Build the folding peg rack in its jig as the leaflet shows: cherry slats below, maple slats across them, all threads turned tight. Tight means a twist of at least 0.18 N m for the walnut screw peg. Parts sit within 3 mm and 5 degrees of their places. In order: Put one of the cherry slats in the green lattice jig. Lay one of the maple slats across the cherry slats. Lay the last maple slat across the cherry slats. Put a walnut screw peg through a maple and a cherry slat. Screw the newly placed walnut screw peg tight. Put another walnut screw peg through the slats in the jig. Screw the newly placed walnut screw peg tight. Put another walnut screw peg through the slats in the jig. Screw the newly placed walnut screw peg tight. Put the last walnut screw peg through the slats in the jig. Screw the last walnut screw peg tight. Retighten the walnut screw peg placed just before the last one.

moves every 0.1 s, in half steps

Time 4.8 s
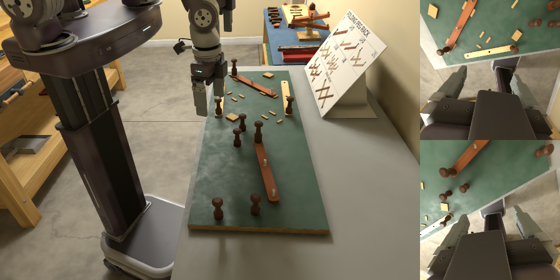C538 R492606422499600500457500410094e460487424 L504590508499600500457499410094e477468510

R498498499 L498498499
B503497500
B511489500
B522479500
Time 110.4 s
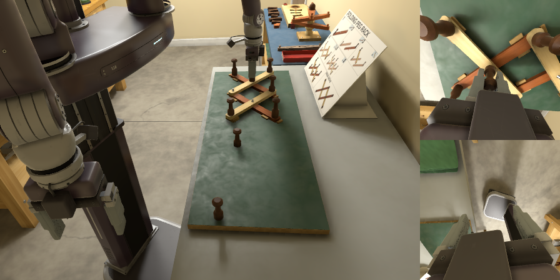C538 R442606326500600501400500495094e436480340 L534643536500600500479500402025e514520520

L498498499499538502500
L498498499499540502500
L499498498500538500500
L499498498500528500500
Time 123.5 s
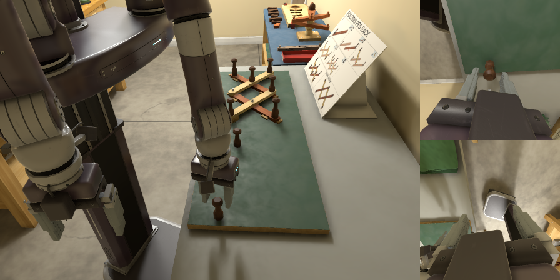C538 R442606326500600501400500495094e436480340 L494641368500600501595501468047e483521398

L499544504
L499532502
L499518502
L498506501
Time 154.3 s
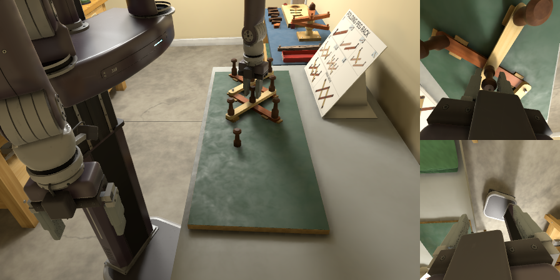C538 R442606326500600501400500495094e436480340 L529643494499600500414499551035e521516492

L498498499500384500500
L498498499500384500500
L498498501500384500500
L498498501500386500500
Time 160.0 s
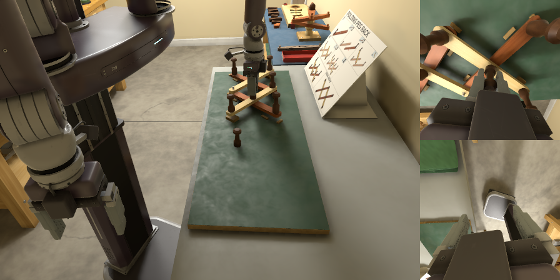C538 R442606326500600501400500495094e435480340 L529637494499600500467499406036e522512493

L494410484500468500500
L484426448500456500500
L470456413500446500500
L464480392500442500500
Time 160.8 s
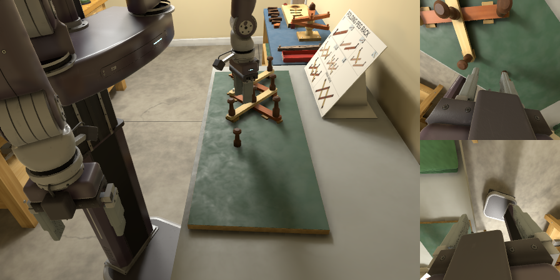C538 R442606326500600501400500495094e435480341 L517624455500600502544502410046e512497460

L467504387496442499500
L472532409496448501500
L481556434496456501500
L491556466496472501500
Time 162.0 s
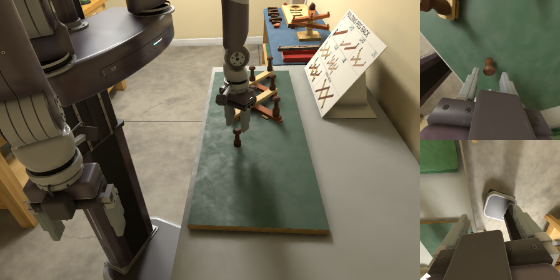C538 R442606326500600501400500495094e436480340 L511637437500600500575500433046e503510443

Le503498497
Le500500500
Le502498499
Le500500500
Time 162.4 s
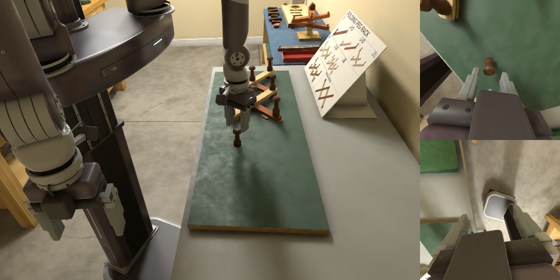C538 R442606326500600501400500495094e436480340 L511637437500600500575500433046e503510443

Le498500499
Le503498497
Le501500498
Le500500500
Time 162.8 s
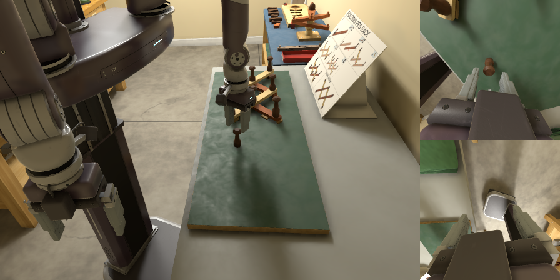C538 R442606326500600501400500495094e436480340 L511637437500600500575500433046e504510443

hold
hold
L499508504
L496522505
L497538503
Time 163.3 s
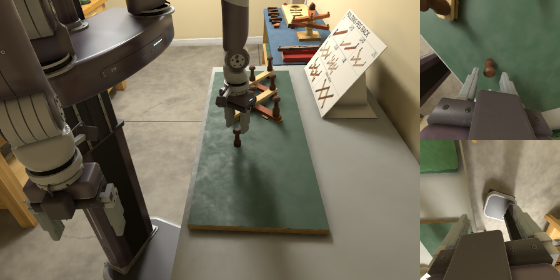C538 R442606326500600501400500495094e436480340 L511639438500600500575500433046e503512443

L499548502
L499540502
L499526504
L499512502
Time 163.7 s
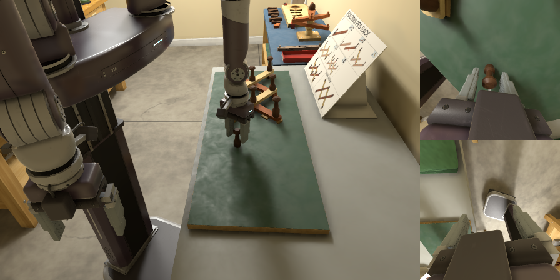C538 R442606326500600501400500495094e436480340 L511647438499600500575501433046e504521443

hold
hold
hold
hold
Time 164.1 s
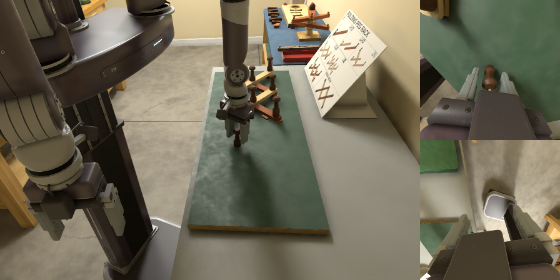C538 R442606326500600501400500495094e435480340 L511648438500600500575500433046e503522443

L499498502500498500500
L498498501500498500460
L498500501500500500460
L499500502500500500472
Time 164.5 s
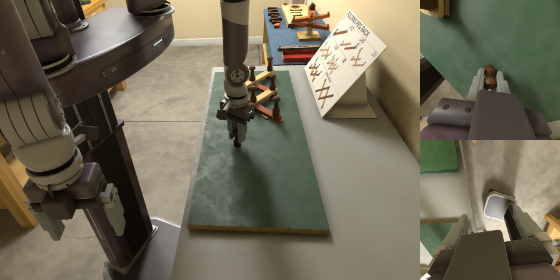C538 R442606326500600501400500495094e436480340 L511648438500600500575500434026e503521443

hold
L499490504
L499472504
L500442506500488500500
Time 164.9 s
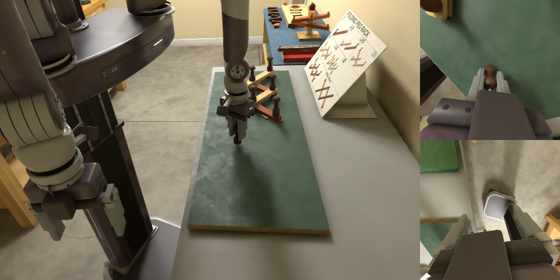C538 R442606326500600501400500495094e436480340 L511644438500600500576500435026e503519443

L501412511500466500500
L509402534500440500500
L522416569499416502500
L535442597501400502500
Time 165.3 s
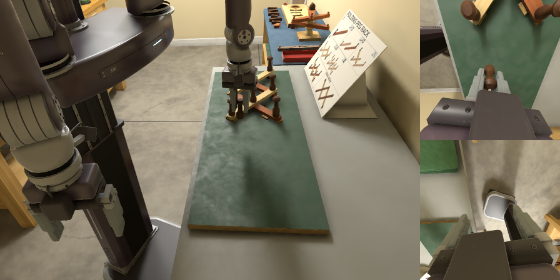C538 R442606326500600501400500495094e436480340 L515625447500600499598500480026e505500451

L541474613502396501500
L538496623502396501500
L528500628502396501500
L509500629504396501500
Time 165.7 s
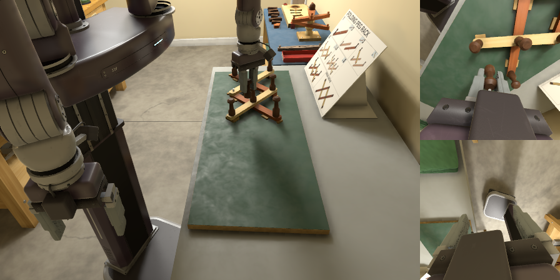C538 R442606326500600501400500495094e436480340 L523623474500600498583501556026e513496472

L493500629504396501500
L479500627502396501500
L467500626502396499500
L458510619504398501500
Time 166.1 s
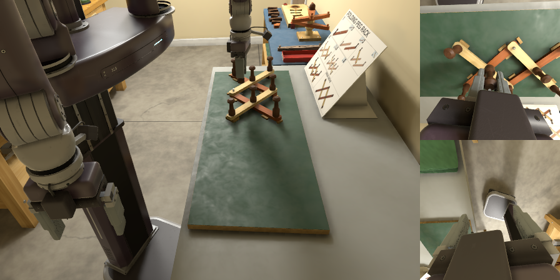C538 R442606326500600501400500495094e435480340 L520623498500600498529502596026e510496496

L458526613503398503500
L465548588501412502500
L479564552502438501500
L491560524504464501500
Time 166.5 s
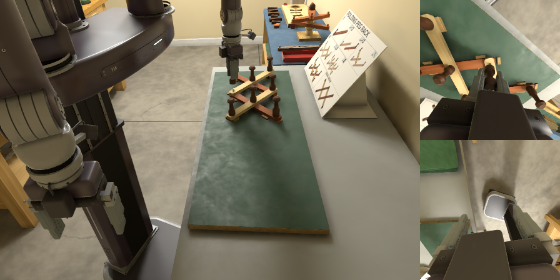C538 R442606327500600501400500495094e436480340 L512635516499600499464501593026e506506512

L498538508502484499500
L499518502
L498506499
hold
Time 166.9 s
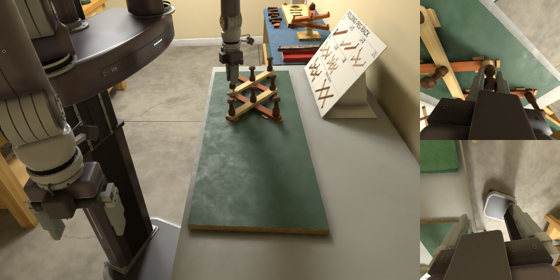C538 R442606326500600501400500495094e436480340 L512639517500600499460501592026e505512512

hold
hold
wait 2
L500498500
hold
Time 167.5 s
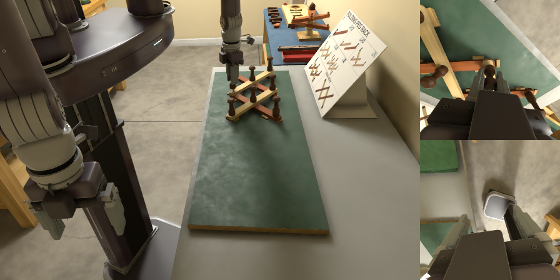C538 R442606326500600501400500495094e436480340 L513639517500600499460501592026e505512512

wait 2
L498500499
L498502499501502502500
L498506499
L498510499500500500500
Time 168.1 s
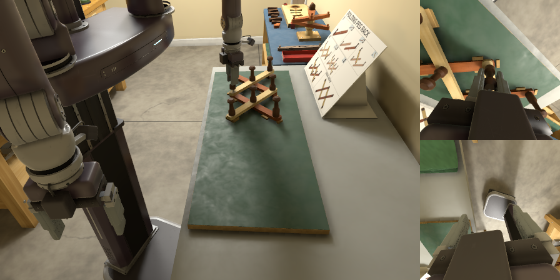C538 R442606326500600501400500495094e436480340 L513640517499600500461500592026e506513512

L498508499500524500500
L498506499500568500500
L498504499500598500500
L498502499498608501500
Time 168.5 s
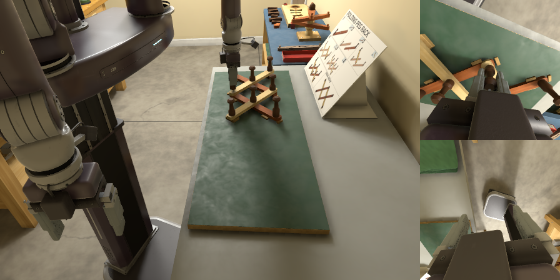C538 R442606326500600501400500495094e436481340 L513640517500600500493500600026e505513512

L498502499499608502500
L496502499500608500500
L496500499500608500500
L496500499499610502500
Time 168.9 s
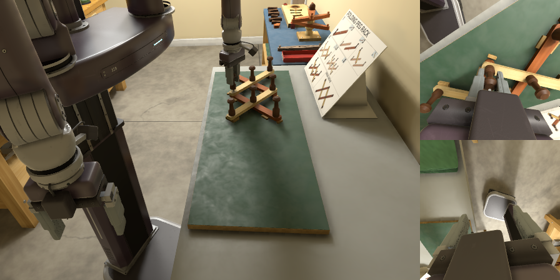C538 R442606326500600501400500495094e436480340 L513640517500600500576500565026e505513512

L496500499499610502500
L498502499500608500500
L498500499500606500500
L497500497499606502500
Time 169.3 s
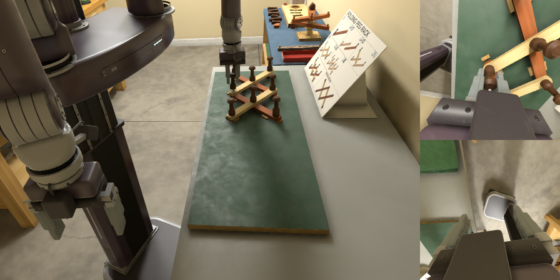C538 R442606326500600501400500495094e436480340 L513640517500600500599500488026e505513512

L497500497499606502500
L498502499499608502500
L498502499500608500500
L498500499500606500500
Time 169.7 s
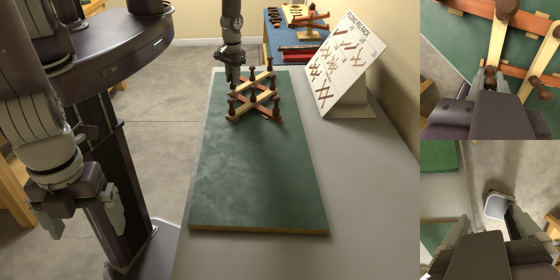C538 R442606326500600501400500495094e436480340 L513640517500600500558500419026e506513513

L496500499499606502500
L498500499500606500500
L498502499500606500500
L498500501500606500500
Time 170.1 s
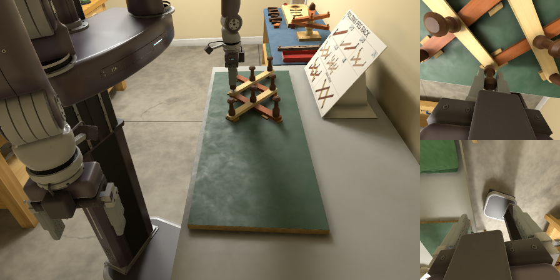C538 R442606326500600501400500495094e436480340 L513640517500600499480499402026e506513513

L498500499502606501500
L498502499502606501500
L498500499500606500500
L498500499499606502500
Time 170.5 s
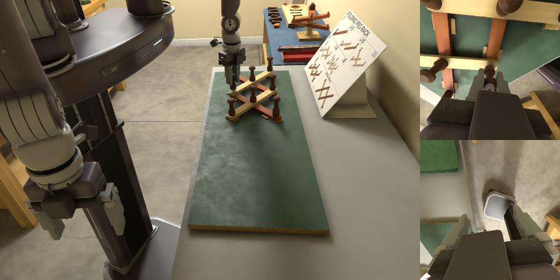C538 R442606326500600501400500495094e436480340 L513640517500600500415500448026e505513512

L499500502500606500500
L498500501500606500500
L498500499500604500500
L498500499500606500500
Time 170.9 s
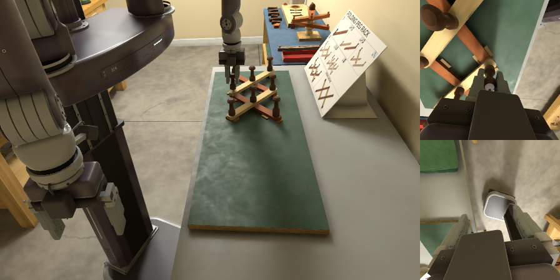C538 R442606326500600501400500495094e436480340 L513640517499600500404499527026e506513512

L498500499500582500500
L498500499500538500500
hold
hold
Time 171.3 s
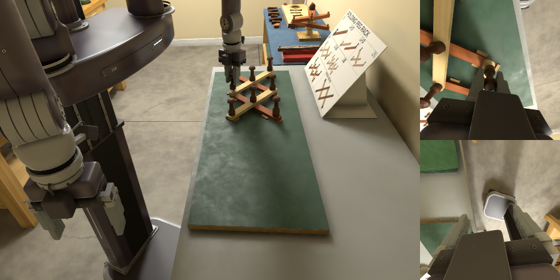C538 R442606326500600501400500495094e436480340 L513640517499600500421500561026e506513512

L500500500500474500500
L500500500500446500500
L499500502501418498500
L499500502501400498500
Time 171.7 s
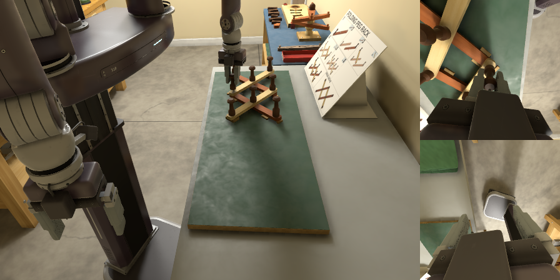C538 R442606326500600501400500495094e436480340 L512640517500600499404500529026e505513512

L499500502500394500500
L500500500500392500500
L500500500500392500500
L500500500500392500500
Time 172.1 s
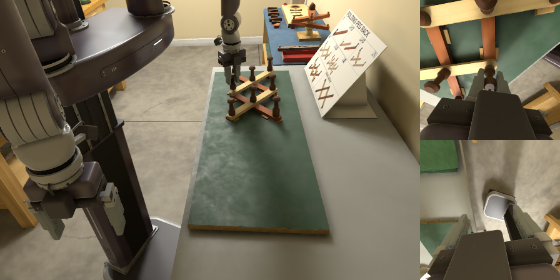C538 R442606326500600501400500495094e436480340 L513640517500600500413500450026e505513512

L499500502500392500500
L499498502500394500500
L499498502500394500500
L500498500500394500500
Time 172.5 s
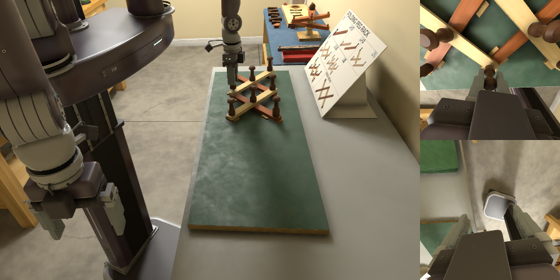C538 R442606326500600501400500495094e436480340 L513640517499600500478500402026e505513512

L498498499499394498500
L498498499499394498500
Re501500498 L496500499500396500500e493502496
L498500499500396500500
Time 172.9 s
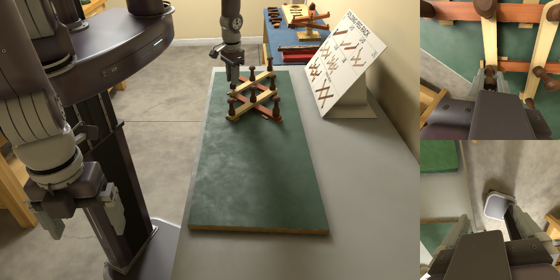C538 R442606326500600501400500495094e436480340 L513640517500600500548500412026e505513512

L498498499500394500500
L498498499498394499500
L499498502500394500500
L499498502500396500500
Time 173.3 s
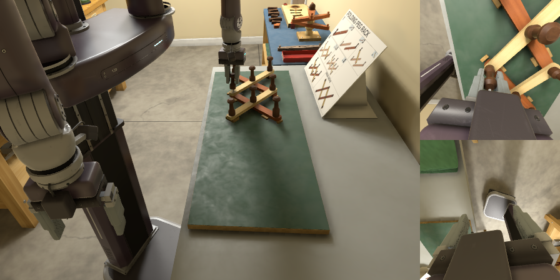C538 R442606326500600501400500495094e436480340 L513640517500600500597500475026e505513512

L500498500500396500500
L500498500501394498500
L498498499501394498500
L498496499498394499500
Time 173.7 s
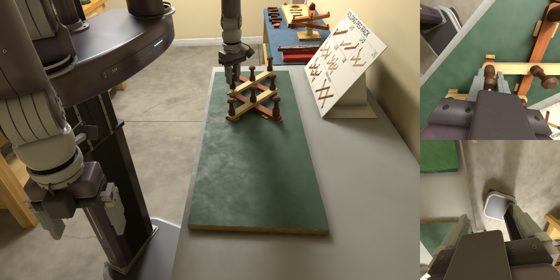C538 R442606326500600501400500495094e436480340 L513640517500600500579500562026e505513512

L498498499498394499500
L498498501500396500500
L499498502500396500500
L498498499500398500500
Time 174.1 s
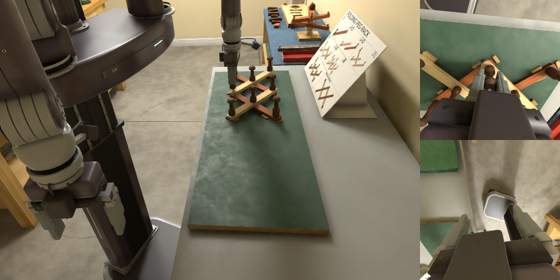C538 R442606326500600501400500495094e436480340 L513639517500600499509501600026e505512512

L498498499500414500500
L498498499500438500500
L498498499500468500500
L500498500502490501500
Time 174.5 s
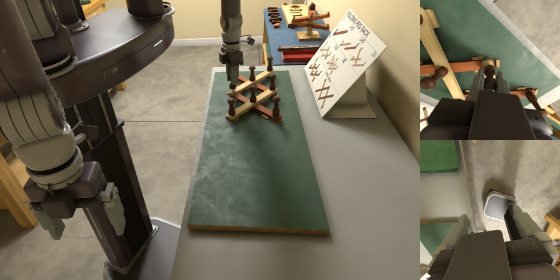C538 R442606326500600501400500495094e436480340 L513639517500600499461500592026e505512512

hold
L498500499
hold
hold
hold
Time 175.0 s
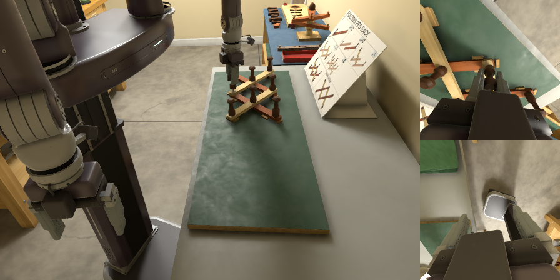C538 R442606326500600501400500495094e436480340 L513639517499600500460500592026e505512512

L498500499498502499500
L498506499
L498510499500508500500
L498508499500544500500
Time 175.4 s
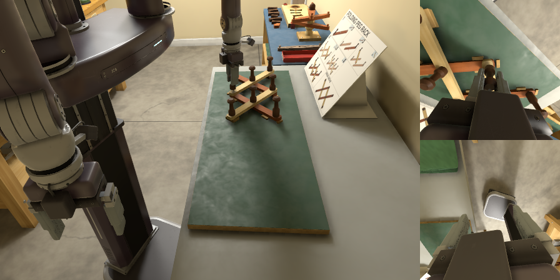C538 R442606326500600501400500495094e436480340 L513640517500600500463500593026e505513512

L498506499500586500500
L498504499500606500500
L498502499500608500500
L498502499500608500500
